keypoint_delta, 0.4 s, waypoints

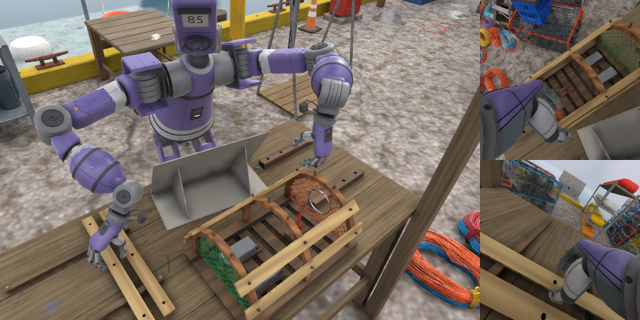R -363 912 610, 7 99 -8, -79 0 -62, 45, tips 15 17 124, 21 77 126, 4 77 126, -13 77 122. L 198 653 818, -45 76 47, -44 -65 63, 44, tips 15 -17 125, 21 -77 126, 4 -77 125, -13 -77 121. Base. Camera 962, 1 64 77, 100 -2 0

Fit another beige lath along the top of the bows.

R500522502488501491508500505t500506500i500493500m500493500r500492500 L500500500498497503502503497t500500500i500500500m500500500r500500500 B500500500
